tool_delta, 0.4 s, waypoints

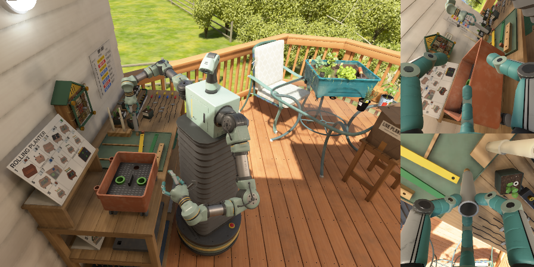R -495 976 1508, 0 100 1, -11 -1 99, 25, tips 0 -18 146, 18 11 146, -19 11 146. L -143 922 817, -49 0 87, 75 50 42, 67, tips 0 42 146, 36 -21 147, -36 -21 146. Base. Camera 1999, 0 61 79, 100 -1 0

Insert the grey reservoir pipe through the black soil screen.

R513480397496499506485t500518491i478486487m522488488 L500500500500500500501i500500500m500500500 B500500500
